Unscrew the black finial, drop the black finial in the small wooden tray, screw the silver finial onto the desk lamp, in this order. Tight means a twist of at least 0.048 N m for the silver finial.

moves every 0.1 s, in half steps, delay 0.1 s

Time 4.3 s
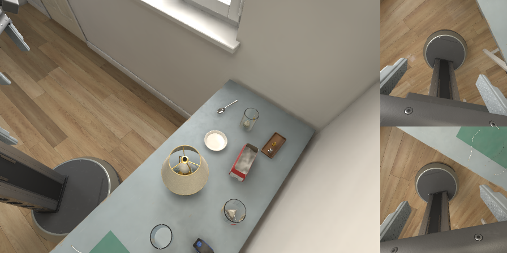C559 R403607285500600501502501400110e398526222 L390597349500600500502500400110e398521412

hold
B503500502
B511500508
B521500517
B532501526
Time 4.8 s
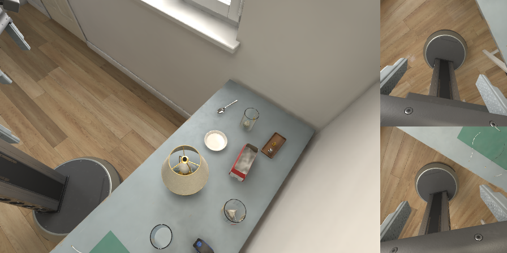C559 R409606287501600501505501400110e405526224 L394597351501600500505500400110e401521414

B542501534
B551502539
B558502546
R504500505 L503500504 B563503550
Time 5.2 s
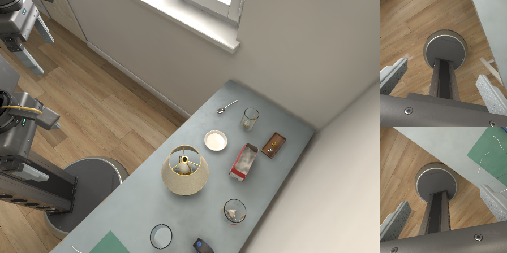C559 R436607301500600501517501402110e436526237 L414597363500600500517500402110e410521425

B567503553
B569504554
B571504555
B569503553
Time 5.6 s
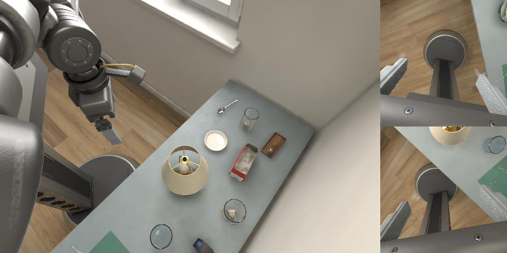C559 R467607324500600501533501406110e477526260 L435597381500600500533500406110e421521442

B566503550
B560503548
B553502542
B544502533
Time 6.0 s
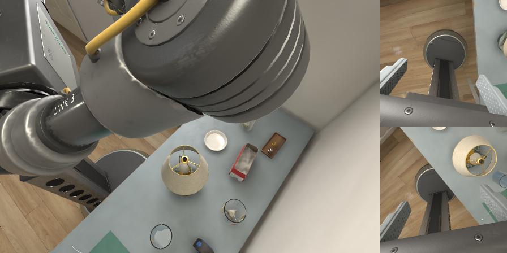C559 R491607347500600500545500411110e510526285 L451597399500600500545500411110e430521458

R493498496 B535501527
B525501520
B514501511
R495498493 L497498494 B505501502
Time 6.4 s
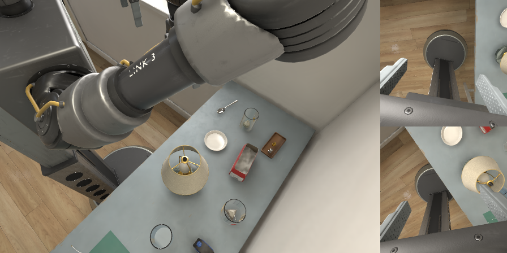C559 R499607356499600500549500413110e523526298 L456598406500600500549500413110e432521465

B501501493
B501501485
B502501477
B503500467
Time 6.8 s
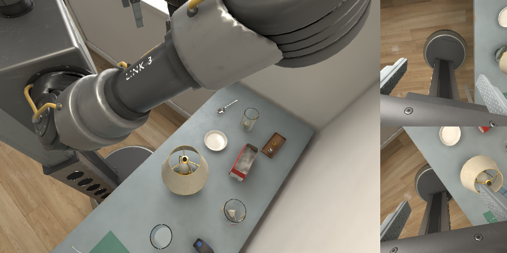C559 R498607351500600501546500411110e522526293 L458597403500600500546500411110e438521464

B503500459
B504500451
B505500443
B506500437
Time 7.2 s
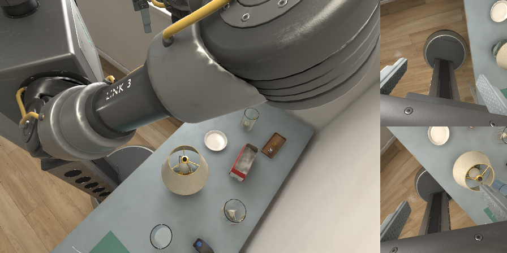C559 R499607339500600500533500406110e515526278 L467597396500600500533500406110e455521458

R501500498 L501500498 B506500431
B506500427
R501500498 B507500422
B508500418
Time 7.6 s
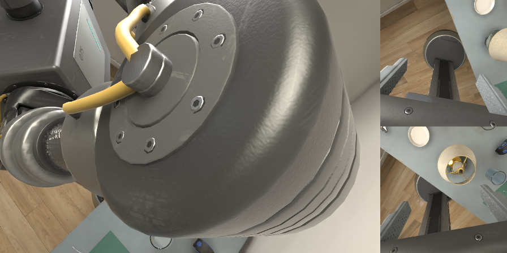C559 R498607320500600501513501401110e500526257 L478597383500600500513500401110e479521446

B508500414
L499500497 B507500414
R498500499 B508500412
B508500412
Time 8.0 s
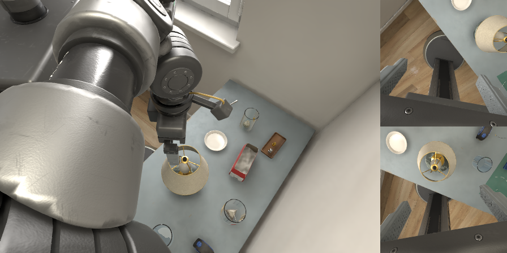C559 R489607295500600501485501401110e477526237 L488597361500600500485500401110e503521425

B508500415
B508500416
B507500419
B507500424
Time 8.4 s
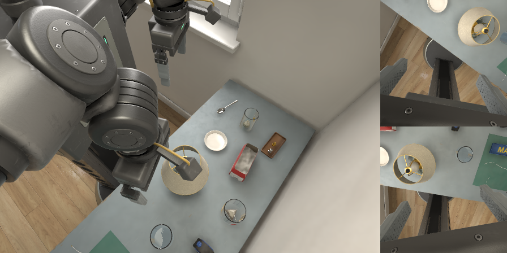C559 R477607277500600501462501407110e451526223 L491597341500600500462500407110e522521399

B507500429
B506500434
B505500439
R501500503 B505500449
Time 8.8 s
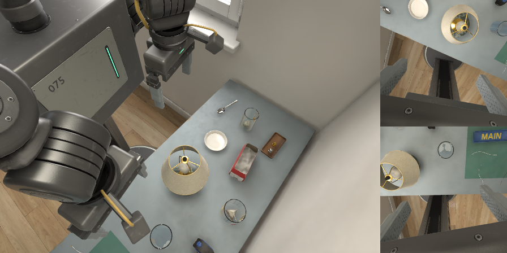C559 R465607265500600501446501416110e428526217 L490597326500600500446500416110e531521376

B505500456
B504500463
B503500472
L501500503 B502501482
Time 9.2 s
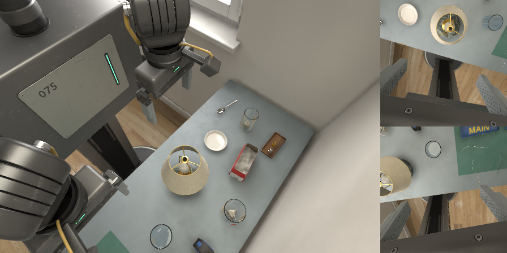C559 R458607260500600500438501421110e415526215 L489597318500600500438500421110e535521362

B501501491
R501498503
hold
R502500501
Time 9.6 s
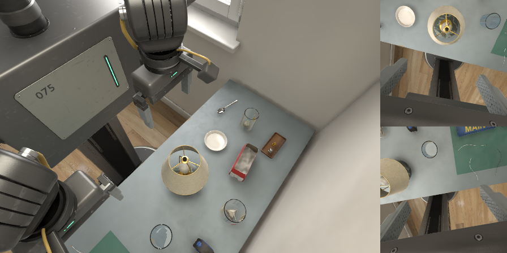C559 R457607260500600500437501422110e413526215 L489597317500600500437500422110e535521360

hold
hold
hold
hold
